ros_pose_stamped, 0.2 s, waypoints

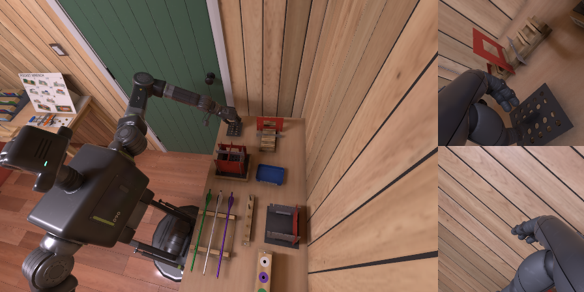R 408 -193 452, 17 98 11, 96 -19 19, 96, tips 15 -12 123, 21 106 124, 4 106 125, -13 107 122, -28 104 102. L 263 628 68, 7 22 -97, -99 -11 -10, 26, tips 15 -26 124, 24 -67 126, 7 -67 126, -10 -41 66, -21 -39 60. Base. Camera 590 -54 981, -32 47 -82, 93 33 -17
right_pose: {position: {x: 0.4079, y: -0.1933, z: 0.4524}, orientation: {x: -0.465, y: -0.479, z: -0.613, w: 0.422}}
right_gripper: {position: 0.0960}
right_thumb: {thumb_x: 0.0149, thumb_y: -0.0120, thumb_z: 0.1231}
right_index: {index_x: 0.0211, index_y: 0.1056, index_z: 0.1242}
right_middle: {middle_x: 0.0039, middle_y: 0.1063, middle_z: 0.1253}
right_ring: {ring_x: -0.0125, ring_y: 0.1067, ring_z: 0.1216}
right_little: {little_x: -0.0281, little_y: 0.1044, little_z: 0.1022}
left_pose: {position: {x: 0.2626, y: 0.6283, z: 0.0679}, orientation: {x: -0.745, y: 0.657, z: 0.045, w: 0.108}}
left_gripper: {position: 0.0260}
left_thumb: {thumb_x: 0.0148, thumb_y: -0.0262, thumb_z: 0.1244}
left_index: {index_x: 0.0236, index_y: -0.0674, index_z: 0.1256}
left_middle: {middle_x: 0.0066, middle_y: -0.0671, middle_z: 0.1257}
left_ring: {ring_x: -0.0098, ring_y: -0.0407, ring_z: 0.0663}
left_little: {little_x: -0.0214, little_y: -0.0386, little_z: 0.0599}
base: {forward: 0.0000, left: 0.0000, turn_left: 0.000}

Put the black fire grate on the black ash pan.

right_pose: {position: {x: 0.4078, y: -0.1934, z: 0.4524}, orientation: {x: -0.466, y: -0.477, z: -0.613, w: 0.423}}
left_pose: {position: {x: 0.2637, y: 0.6281, z: 0.0645}, orientation: {x: -0.745, y: 0.657, z: 0.046, w: 0.107}}
left_gripper: {position: 0.0192}
left_thumb: {thumb_x: 0.0148, thumb_y: -0.0302, thumb_z: 0.1244}
left_index: {index_x: 0.0236, index_y: -0.0629, index_z: 0.1256}
left_middle: {middle_x: 0.0066, middle_y: -0.0621, middle_z: 0.1257}
left_ring: {ring_x: -0.0099, ring_y: -0.0407, ring_z: 0.0648}
left_little: {little_x: -0.0212, little_y: -0.0386, little_z: 0.0599}
base: {forward: -0.0002, left: 0.0003, turn_left: 0.000}
